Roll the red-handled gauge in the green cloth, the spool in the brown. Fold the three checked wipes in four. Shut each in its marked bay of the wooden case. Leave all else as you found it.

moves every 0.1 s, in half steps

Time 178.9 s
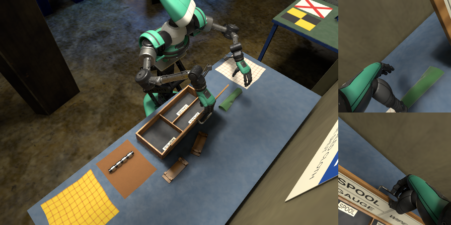C555 R549731422492599508575511435017t515531625i521563625m504562626r487563621l472565610e471724462 L624769507505600492442509581096t515512623i521394624m505393625r488393622l472397603e621749611

R454496535492500491500
R454498535492500491500
R454496535492500491500
R453500538492500491500
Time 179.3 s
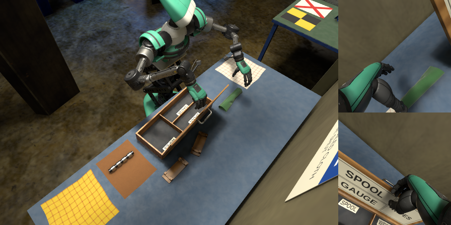C555 R540731429499600501576502435017t515531625i521563625m504562626r487563621l472565610e455727464 L624769507505600492442509581096t515512623i521394624m505393625r488393622l472397603e621749611

R455500536493500488500
R456504538493500488500
R459508538492498491500
R463514540495490494500
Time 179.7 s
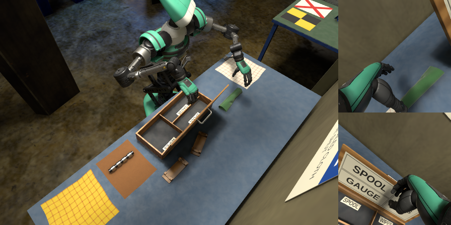C555 R531732437506600495576492436017t515531625i521563625m504562626r487563621l472565610e440728470 L624769507505600492442509581096t515512623i521394624m505393625r488393622l472397603e621749611

R467520539499482498500
R471526537502478499500
R473530537502478499500
R476532537500478500500
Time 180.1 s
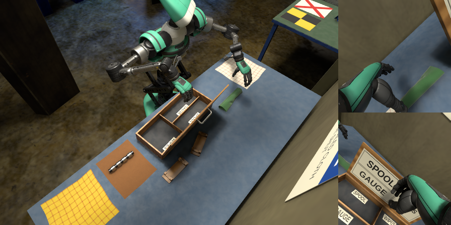C555 R526738445508600496585491448017t515531625i521563625m504562626r487563621l472565610e427726478 L624769507505600493442509581096t515512623i521394624m505393625r488393622l472397603e621749611

R476532537500478500500
R479532535501478502500
R480530532501480502500
R485524525502484499500
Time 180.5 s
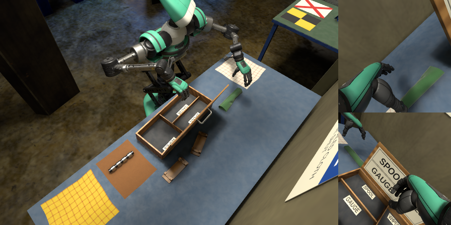C555 R522743451508600497591492460017t515531625i521563625m504562626r487563621l472565610e419723485 L624769508505600492442509581096t515512623i521394624m505393625r488393622l472397603e621749611

R488518520502488499500
R491512515500492500500
R493508508500494500500
hold
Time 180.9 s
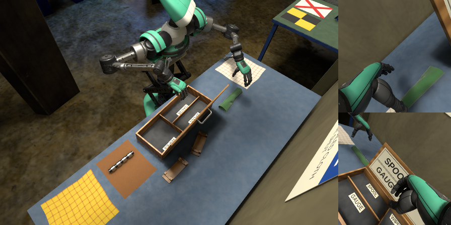C555 R520747455509600498594491466017t515531625i521563625m504562626r487563621l472565610e416722489 L624769508505600492442509581096t515512623i521394624m505393625r488393622l472397603e621749611

hold
hold
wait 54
L499502498t500492501i500508501m499504500r500503500l500503502
L497506497500498500500t500486501i500514501m499509500r500509500l500507504
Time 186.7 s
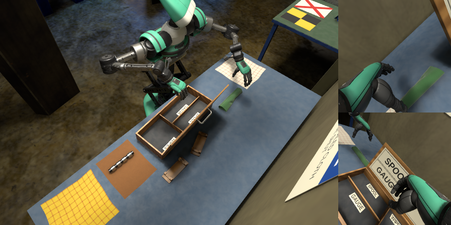C555 R520747454509600498594491466017t515531625i521563625m504562626r487563621l472565610e416722489 L624770507505600492442509581096t515508624i521399625m504395625r488395622l472398604e621749611

L496514495501496502500t500485501i500515501m500512500r500512500l500510505
L494520492501494502500t500493500i500506500m500512500r500511500l500509504
L491526489503492503500t500497500i500503500m500501500r500509500l500504502
L489532486504490502500t500490500i500506500m500502500l500502501
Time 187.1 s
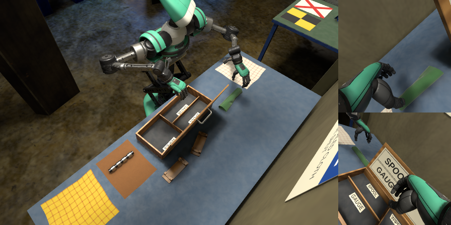C555 R520747454509600498594491466017t515531625i521563625m504562626r487563621l472565610e416722489 L622774506504600494438507578075t515497624i521409625m504406625r488409622l472408608e620751609

L486538483504488502500t500498500i500502500m500504500
L486542483505488503500
L486544483504488505500t500504500
L486544483503486503500
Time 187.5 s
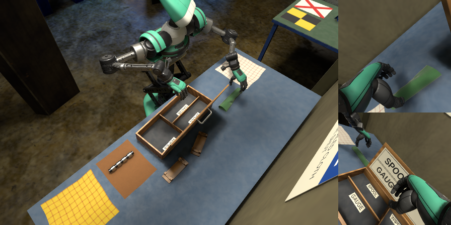C555 R520747454509600498594491466017t515531625i521563625m504562626r487563621l472565610e416722489 L619783502502600497431503572069t515495624i521411625m504411625r488410622l472408608e618754603

L487546484504486502500
L489544486505488503500
L491546489503492503500
L494548492e492512496
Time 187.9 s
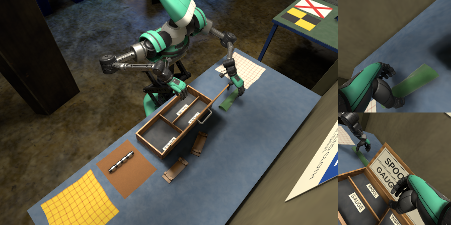C555 R520747454509600498594491466017t515531625i521563625m504562626r487563621l472565610e416722489 L617793499500600500426500567070t515495624i521411625m504411625r488410622l472408608e616758599

L496548495
L499546498
L500546500
L500542500
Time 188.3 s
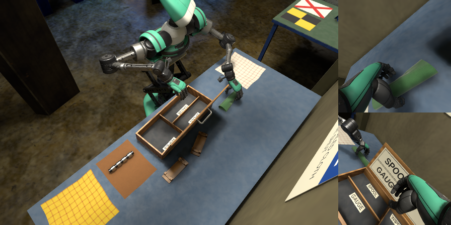C555 R520747454509600498594491466017t515531625i521563625m504562626r487563621l472565610e416721490 L617802499500600500426500567070t515495624i521411625m504411625r488410622l472408608e614761599

L500536500
L500526500
L500516500
L498510501
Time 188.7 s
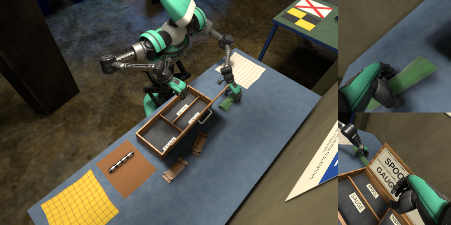C555 R520747454509600498594491466017t515531625i521563625m504562626r487563621l472565610e416721490 L617807499500600500426500567070t515495624i521411625m504411625r488410622l472408608e613763600

hold
L500500500
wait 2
Lt500497500i500504500m500503500r500502500l501503501
Lt500495500i500506500m500505500r500505500l501505501
Lt500495500i500506500m500505500
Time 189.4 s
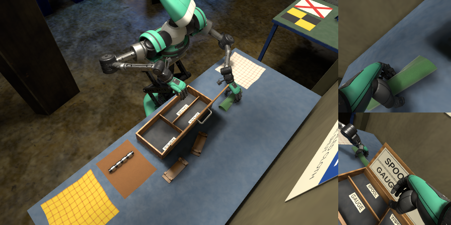C555 R520747454509600498594491466017t515531625i521563625m504562626r487563621l472565610e416721490 L617808499500600500426500567065t515493624i521414625m504413625r488412622l473411609e613763600

Lt500495500i500506500m500505500r500505500l500504500
Lt500495500i500505500m500505500r500505500l499504500
Lt500495500i500505500m500505500r500505500l500504500
Lt500496500i500505500m500505500r500505500l500504500
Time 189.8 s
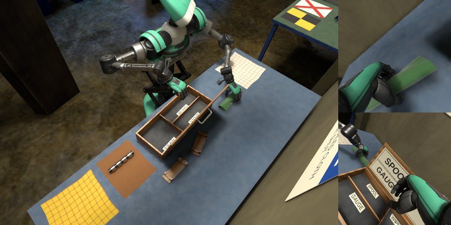C555 R520747454509600498594491466017t515531625i521563625m504562626r487563621l472565610e416721490 L617808499500600500426500567052t515487624i521421625m504419625r488419622l472417609e613763600

Lt500496500i500505500m500505500r500505500l500504500
Lt500496500i500505500m500505500r500505500l500504500
Lt500496500i500504500m500505500r500505500l500504500
Lt500496500i500504500m500505500r500505500l500504500
